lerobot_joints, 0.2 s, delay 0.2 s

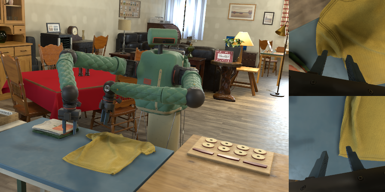R joints 105 24 -115 74 108 -75 25, 953 -111 128, 2 0 -100, -35 94 0, 43. L joints 90 25 -92 113 80 -83 52, 678 -75 113, 15 -9 -98, 59 81 2, 44. Torso joints 593. Base. Camera 2171 892 746, -87 -41 -25, -44 90 6
{"right_j1.pos": 104.8, "right_j2.pos": 23.7, "right_j3.pos": -115.3, "right_j4.pos": 73.8, "right_j5.pos": 107.7, "right_j6.pos": -74.6, "right_j7.pos": 24.9, "right_grip.pos": 39, "left_j1.pos": 89.7, "left_j2.pos": 25.4, "left_j3.pos": -91.6, "left_j4.pos": 112.9, "left_j5.pos": 79.7, "left_j6.pos": -82.9, "left_j7.pos": 52.2, "left_grip.pos": 40, "t1.pos": 593.0, "forward.pos": 0.0, "left.pos": 0.0, "turn_left.pos": 0.0}

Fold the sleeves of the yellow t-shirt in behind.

{"right_j1.pos": 101.6, "right_j2.pos": 18.7, "right_j3.pos": -117.1, "right_j4.pos": 66.0, "right_j5.pos": 108.2, "right_j6.pos": -71.4, "right_j7.pos": 37.2, "right_grip.pos": 39, "left_j1.pos": 87.8, "left_j2.pos": 19.2, "left_j3.pos": -93.3, "left_j4.pos": 108.4, "left_j5.pos": 73.5, "left_j6.pos": -81.5, "left_j7.pos": 66.0, "left_grip.pos": 40, "t1.pos": 592.8, "forward.pos": 0.0, "left.pos": 0.0, "turn_left.pos": 0.0}
